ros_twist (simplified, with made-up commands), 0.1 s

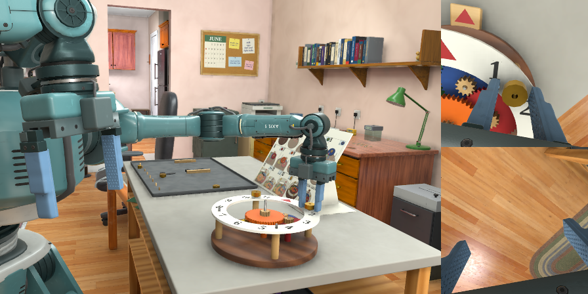R 363 -199 283, 12 0 -99, 0 100 0, 110. L 560 419 108, 0 0 -100, 93 -38 0, 35. Base. Camera 677 -566 424, -35 92 -17, 93 36 3

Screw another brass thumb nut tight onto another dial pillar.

right_twist: {linear: {x: 0.000, y: 0.000, z: 0.000}, angular: {x: 0.00, y: 0.00, z: 0.00}}
right_gripper: {position: 0.110}
left_twist: {linear: {x: 0.000, y: 0.000, z: 0.000}, angular: {x: 0.00, y: 0.00, z: 1.74}}
left_gripper: {position: 0.035}
cmd_vel: {linear: {x: 0.000, y: 0.000}, angular: {z: 0.00}}
